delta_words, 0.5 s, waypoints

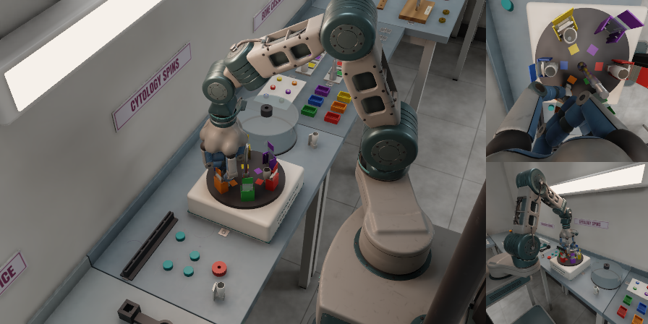R -52 915 916, -1 100 0, 34 0 -94, 14, tips 0 -16 157, -23 0 96, 0 16 157, 16 0 128. Base. Camera 1055, -1 69 72, 100 1 0

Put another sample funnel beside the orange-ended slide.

R down 1 tipaway 0 open 12t500490502i499500501m500510501r503500497 B500500500
